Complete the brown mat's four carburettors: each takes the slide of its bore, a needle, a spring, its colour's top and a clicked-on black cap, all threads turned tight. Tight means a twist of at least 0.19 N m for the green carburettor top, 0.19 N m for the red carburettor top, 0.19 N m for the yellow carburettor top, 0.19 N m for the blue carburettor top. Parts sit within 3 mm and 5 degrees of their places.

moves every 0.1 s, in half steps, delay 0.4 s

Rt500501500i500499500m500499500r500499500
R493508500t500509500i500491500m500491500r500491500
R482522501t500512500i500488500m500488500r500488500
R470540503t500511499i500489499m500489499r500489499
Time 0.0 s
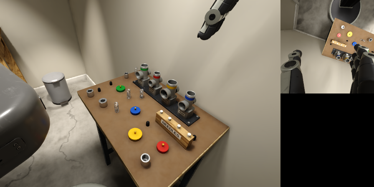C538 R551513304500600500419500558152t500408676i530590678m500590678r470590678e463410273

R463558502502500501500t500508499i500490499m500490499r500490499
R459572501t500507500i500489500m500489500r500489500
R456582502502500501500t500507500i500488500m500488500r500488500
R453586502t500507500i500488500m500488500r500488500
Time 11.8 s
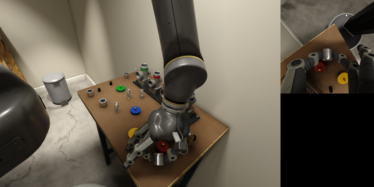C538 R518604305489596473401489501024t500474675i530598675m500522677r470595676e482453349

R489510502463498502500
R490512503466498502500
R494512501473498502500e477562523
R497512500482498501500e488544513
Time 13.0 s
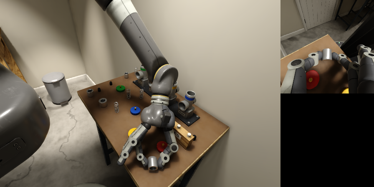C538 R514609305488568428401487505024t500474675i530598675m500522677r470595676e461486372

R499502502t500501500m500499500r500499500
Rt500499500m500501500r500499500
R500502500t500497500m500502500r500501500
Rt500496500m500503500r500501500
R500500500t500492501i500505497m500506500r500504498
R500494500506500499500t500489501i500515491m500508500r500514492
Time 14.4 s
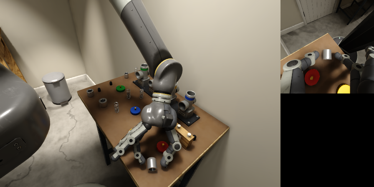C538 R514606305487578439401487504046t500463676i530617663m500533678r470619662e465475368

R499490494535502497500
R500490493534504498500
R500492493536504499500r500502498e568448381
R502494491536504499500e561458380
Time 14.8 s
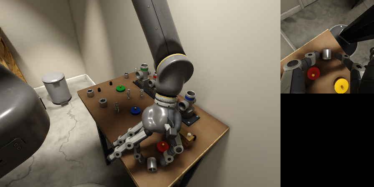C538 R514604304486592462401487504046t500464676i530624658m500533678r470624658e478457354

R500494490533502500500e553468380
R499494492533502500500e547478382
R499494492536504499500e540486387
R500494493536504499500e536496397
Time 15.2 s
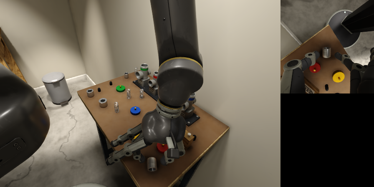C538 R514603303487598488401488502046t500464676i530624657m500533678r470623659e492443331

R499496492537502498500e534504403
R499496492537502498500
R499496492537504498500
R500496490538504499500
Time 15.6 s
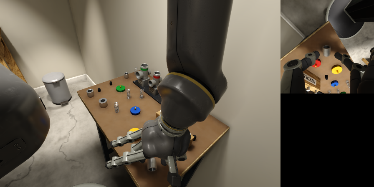C538 R514602302488599512401488502046t500464676i530624657m500533678r470623659e502437306

R500498490538502499500
R498502489536502499500
R497506490534502498500
R499508494527502498500
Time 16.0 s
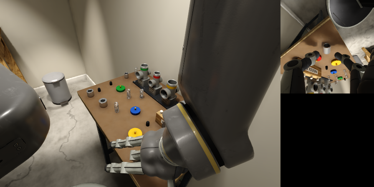C538 R514600301490592538401489501046t500464676i530624657m500533678r470623659e509439286

R500510497518502499500
R498508499510502500500
hold
R500500500503500500500
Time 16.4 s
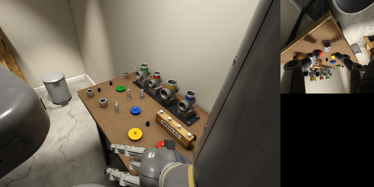C538 R514600299492577563401490500046t500464676i530624657m500533678r470623659e516450266

hold
R500500500500500500500
hold
R497512500
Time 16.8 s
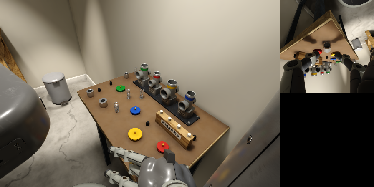C538 R514601299493573568400490500046t500464676i530624657m500533678r470623659e517452263

R494528501
R496536499
R497536500
R500524500
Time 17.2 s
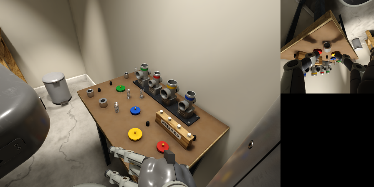C538 R514601299493573568400490500046t500464676i530624657m500533678r470623659e517453262

R500510500
hold
Rt500499501
Rt500500501m500499500r500502498
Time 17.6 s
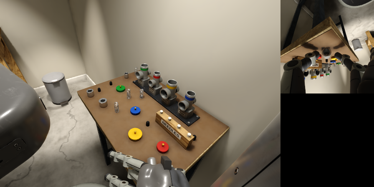C538 R513609299493572569400491500045t500465675i530624657m500533678r470623659e521460260

Rt500508501m500491500
Rt500511501m500489501
Rt500511500m500489500
Rt500504499m500497499
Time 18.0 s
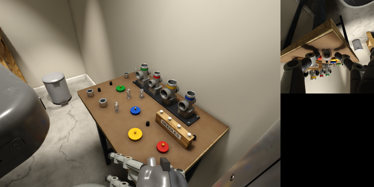C538 R513609299494572569400492500045t500465675i530624657m500533678r470623659e521460260

Rt500509497i500496503m500492497r500500499
Rt500513497i500493506m500489496r500496504
Rt500514497i500492506m500489497r500492506
Ri500492506r500492506
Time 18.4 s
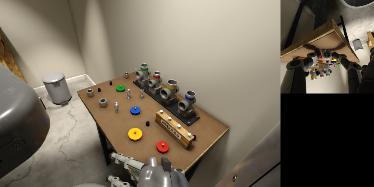C538 R514609299495573569400493500031t500469677i530624657m500523678r470622660e521460260

R492498501i500492506r500492506
R492484501t500511497i500492505m500491497r500492505
R497474500t500508498i500492505r500494504
R500472500t500504499i500492505m500493498
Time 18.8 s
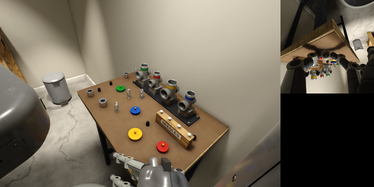C538 R514609299495573569400492500025t500471676i530617663m500519676r470615665e521460260

R500480500t500503499i500494504m500495498r500497501
Rr500499500
hold
Rr500499500
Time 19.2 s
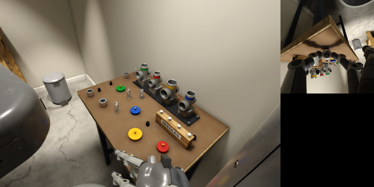C538 R513605299493573568400491500024t500473676i530608669m500521677r470607671e520457261

hold
R499498502496500499500t500503499i500501499r500499500
R499496502487500500500
R500492503478500499500
R502490504473502499500i500501500r500501500
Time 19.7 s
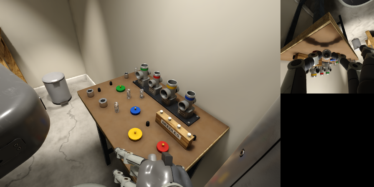C538 R513603299493573568400490500025t500473676i530603672m500521677r470604672e518455262

R499490504467502500500
R499492504464502501500t500504499i500500501m500494498
R500492507464500501500t500505499i500497502m500492498r500497502e466456572
R501492508464500501500t500506499i500494503m500491497r500495503
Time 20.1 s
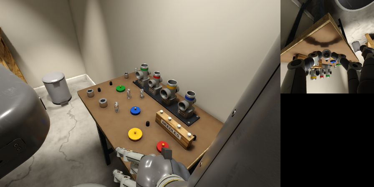C538 R513603299494579561400491501025t500473676i530604671m500521677r470604671e517450267

R500494507463500499500t500507498m500490496r500494503
R501494508463502499500t500508498i500495502m500488496
R500496510466502502500i500495502r500496502
R500498507472500501500m500488496r500496502e471496581
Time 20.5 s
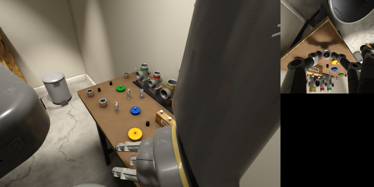C538 R513601300494591540400492505025t500473676i530604672m500521677r470604672e510440282

R502500507474500501500t500509497m500487495
R501500506477502500500t500508498i500498501m500489496
R500502507477500500500m500487496
R500502507477500500500r500499500
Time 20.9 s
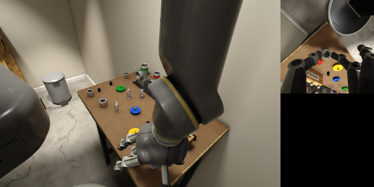C538 R513600301494599512401493508024t500473676i530597675m500521677r470598675e500434304

R501502508476500502500
R500502507474500501500t500509497m500487495
R500502507474500501500
R501504506472502501500t500508498m500489496
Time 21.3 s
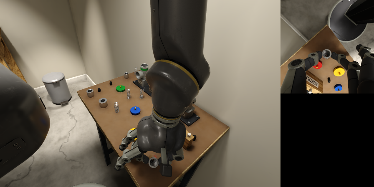C538 R513600301494600498401494509024t500473676i530595676m500521677r470596676e494436319

R502506507466502502500t500506499m500491497
R503506510463500502500
R500506510464500501500t500507498m500490496
R500508507464502501500t500506498m500491497
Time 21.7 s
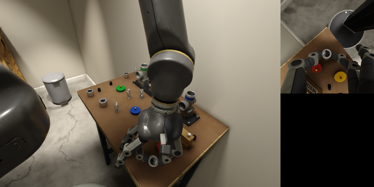C538 R513600303493597477401496510024t500473676i530594676m500520677r470595676e478448348

R499510504463502502500t500504499i500501500m500494498r500501499
R501510506463502502500i500505498r500504498
R502510504467500500500i500507497r500507497
R502508501474500501500i500507497r500507497
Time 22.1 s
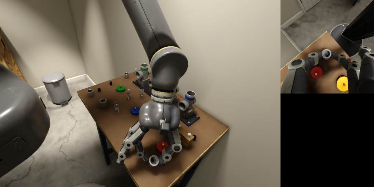C538 R514601304492589456401497512024t500473676i530594676m500520677r470595676e464462363

R500510500482500501500i500505497r500506497
R500508500489500502500i500503498
Ri500502498
hold
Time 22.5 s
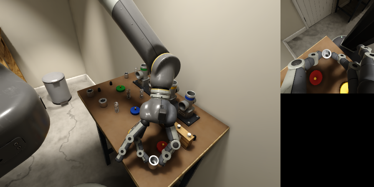C538 R514603305491573432401500513025t500473676i530599674m500521677r470599674e452485374

hold
R500500500504502501500
R500500500506502502500
R501500498508502503500
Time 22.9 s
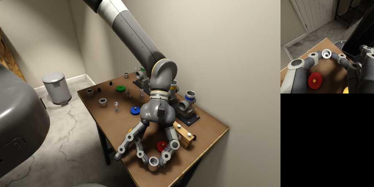C538 R514604304490568427401500513025t500473676i530603672m500521677r470604672e451489374

R500500500508502503500
R500500500508502503500
R501502498506502502500
R503500500506500502500
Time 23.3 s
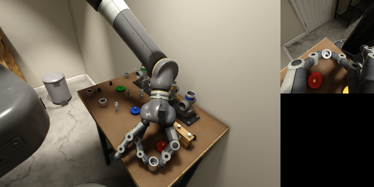C538 R514604304489569429401499514025t500473676i530604671m500521677r470604672e453488374

R502500501508500503500
R500500500508502503500e520476490
R501500498506502502500
R501500498506502502500
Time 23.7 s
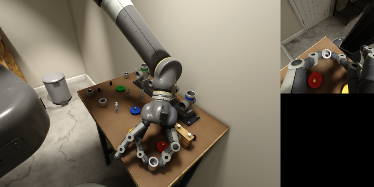C538 R514604304487573433401496515025t500473676i530604671m500521677r470604672e456485373

R500502500508502503500
R500502500508502503500
R501502498508502503500
R501502498507502500500
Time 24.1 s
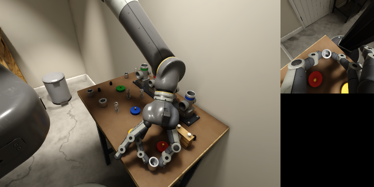C538 R514604304485576437401493516025t500473676i530604671m500521677r470604672e460481371

R501502498507502500500
R500502500508502503500
R500504500
R500504500503500502500
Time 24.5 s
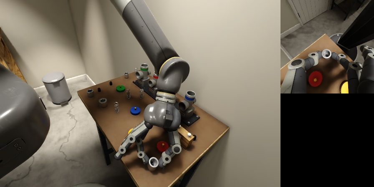C538 R514605304482579441402490517025t500473676i530604671m500521677r470604672e464478369

R500502500
hold
hold
Rt500503499i500501500m500495498r500501500
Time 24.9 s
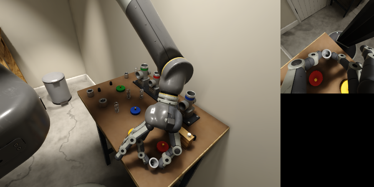C538 R514606304480581445402488517025t500473676i530604671m500521677r470604672e467476368

Rt500501500i500501500m500498500
Rt500499500i500499500m500501500r500499500
Rt500498500i500499500m500502500r500499500
Rt500496500m500503500
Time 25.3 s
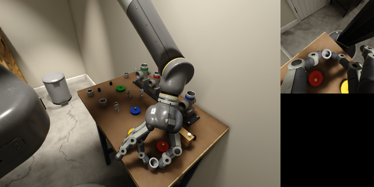C538 R514606304480581446402487517025t500473676i530604671m500521677r470604672e468476367

Rt500495500m500504500
Rt500494500i500510494m500508500r500510494
Rt500496499i500515491r500514491
Rt500498499i500515490r500514490
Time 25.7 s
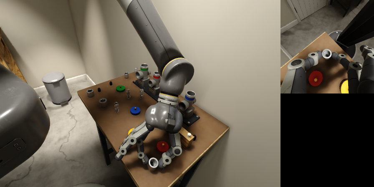C538 R514606304480581446402487517028t500472677i530604671m500523678r470603672e468476367

Ri500511492r500512491
R500496500i500507494r500509493
R500484500504500498500i500505496
R500472497511500496500
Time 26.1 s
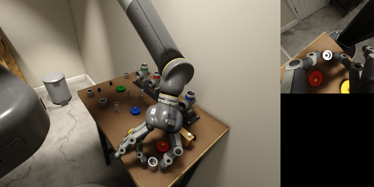C538 R514606304480581446402487517041t500466676i530615665m500530678r470613666e468476367

R499464494519500495500
R499462494528502493500
R500464493532502491500
R499466492533502490500
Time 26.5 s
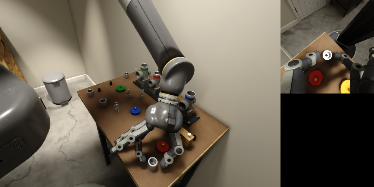C538 R514605305480582446402487517042t500466676i530623658m500531678r470624658e467474367

R499466492534500491500
R499466492534500491500
R499466492533502490500
R499468492529502492500
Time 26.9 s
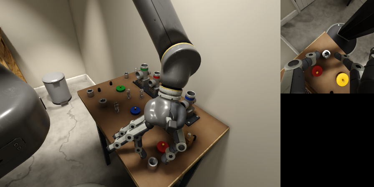C538 R514597304484592463402490516042t500466676i530624657m500531678r470624657e470456357

R499478492522500494500
R499492494515500496500
R501498498508500499500
R500500500503500500500
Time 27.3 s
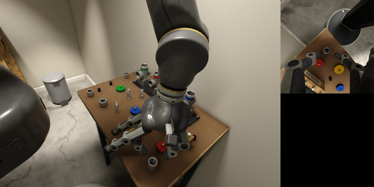C538 R514590303492599488401493514042t500466676i530624657m500531678r470624657e477436337

hold
hold
hold
Re503496492
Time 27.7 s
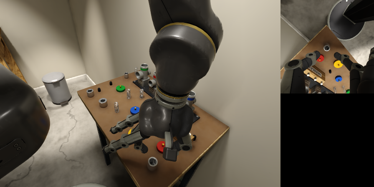C538 R514587302495600500401495513042t500466676i530624657m500531678r470624657e481429324

R502502501501502498500
R505504504
R506506505502502497500
R508508506504504495500
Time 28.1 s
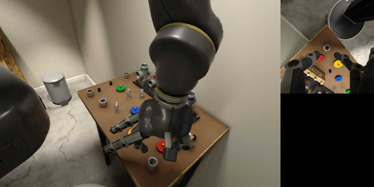C538 R514587302495600500401495513042t500466676i530624657m500531678r470624657e481429323

R509510504504506495500
R511512506504506495500
R512512507505506494500e522500471
R512512507505508494500e524498465
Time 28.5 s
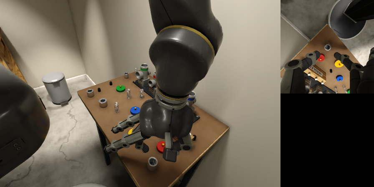C538 R515588303496600501401496515042t500466676i530624657m500531678r470624657e482429322

R512512504505510494500e524498465
R513512502502510494500e522500464
R512510501502510494500e522500461
R512508501502512494500e521498459
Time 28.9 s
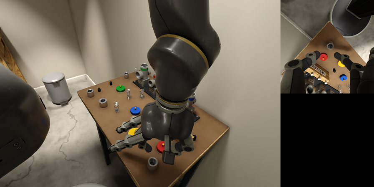C538 R517591304500600504402500519042t500466676i530624657m500531678r470624657e486429318

R508508499501514496500e521500456
R508506496500514497500e519500455
R504504495500514497500e517500455
R499502494498514499500e515500454
